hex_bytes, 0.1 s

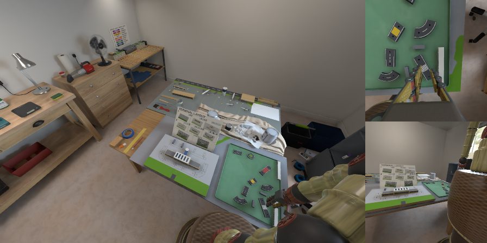R 558 951 171, -1 100 1, 89 1 -46, 26. Base. Camera 1053, 0 73 68, 100 0 0

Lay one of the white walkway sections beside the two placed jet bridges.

7D78C6870800800800CE6800800800
